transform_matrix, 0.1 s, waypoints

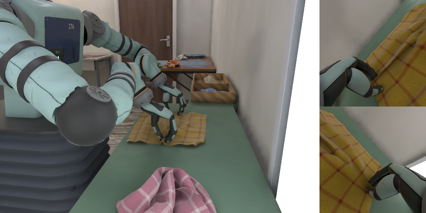R 399 -41 12, 2 0 -100, 100 -7 2, 1, tips 14 35 103, 17 48 104, 4 49 104. L 407 187 14, 5 0 -100, -100 5 -5, 23, tips 13 -22 104, 18 -57 105, 4 -57 105. Base. Camera 489 -668 297, -15 95 -29, 99 15 -1
right matrix: 0.070 0.997 0.017 0.399 0.998 -0.070 0.000 -0.041 0.001 0.017 -1.000 0.012; gripper: 0.001; thumb: 0.014 0.035 0.103; index: 0.017 0.048 0.104; middle: 0.004 0.049 0.104
left matrix: -0.054 -0.997 0.051 0.407 -0.999 0.054 -0.002 0.187 -0.001 -0.051 -0.999 0.014; gripper: 0.023; thumb: 0.013 -0.022 0.104; index: 0.018 -0.057 0.105; middle: 0.004 -0.057 0.105
base: 0.000 0.000 0.000

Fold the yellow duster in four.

right matrix: 0.064 0.998 0.015 0.399 0.998 -0.064 0.002 -0.040 0.003 0.015 -1.000 0.009; gripper: 0.000; thumb: 0.014 0.043 0.099; index: 0.017 0.041 0.102; middle: 0.003 0.047 0.103
left matrix: -0.055 -0.998 0.036 0.407 -0.998 0.055 -0.002 0.187 0.000 -0.036 -0.999 0.011; gripper: 0.024; thumb: 0.013 -0.020 0.104; index: 0.018 -0.057 0.106
